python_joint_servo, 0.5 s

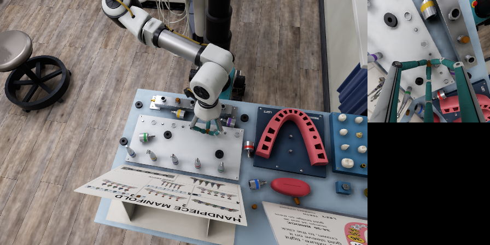R joints 65 11 -84 82 66 -87 -51, 585 53 34, 0 0 -100, -52 85 0, 10, tips 0 -10 199, 10 6 199, -10 6 199. Torso joints 491. Base. Camera 967 117 868, -42 -17 -89, -22 97 -8
arm.servo_j([1.140, 0.198, -1.468, 1.436, 1.143, -1.526, -0.894])
arm.gripper.move(0.010)
arm.move_thumb(0.000, -0.010, 0.199)
arm.move_index(0.010, 0.006, 0.199)
arm.move_middle(-0.010, 0.006, 0.199)
torso.move(0.491)
base.move(0.000, 0.000, 0.000)

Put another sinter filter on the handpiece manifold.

arm.servo_j([1.120, 0.467, -1.444, 1.920, 1.160, -1.630, -0.705])
arm.gripper.move(0.000)
arm.move_thumb(0.000, -0.005, 0.197)
arm.move_index(0.001, 0.001, 0.196)
arm.move_middle(-0.002, 0.002, 0.196)
